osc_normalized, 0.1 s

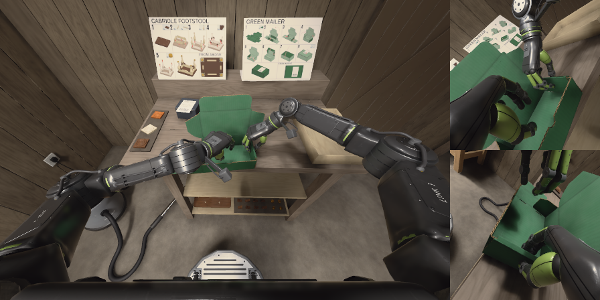R 541 -127 912, 0 0 -100, -1 100 0, 4, tips 16 45 120, 23 63 125, 5 64 124, -10 43 56, -22 42 51. L 467 -4 979, 36 -15 -92, -75 54 -38, 30, tips 15 -24 124, 23 -69 126, 6 -69 125, -10 -40 66, -21 -39 60. Base. Head 0 49. Camera 102 0 1408, 66 0 -75, 0 -100 0

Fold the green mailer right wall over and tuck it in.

[0.000, 0.000, 0.000, 0.000, 0.000, 0.000, 1.00, 0.000, 0.000, 0.000, 0.000, 0.000, 0.000, 0.000, 0.000, 0.000, 0.000, 0.000, 0.000, 0.000, 0.000, 0.000, -0.042, -0.050, -0.007, -0.045, -0.023, 0.096, 0.37, 0.000, 0.000, 0.000, 0.000, 0.000, 0.000, 0.000, 0.000, 0.000, 0.000, 0.000, 0.000, 0.000, 0.000, 0.000, 0.000, 0.000, 0.000, 0.000, 0.000]
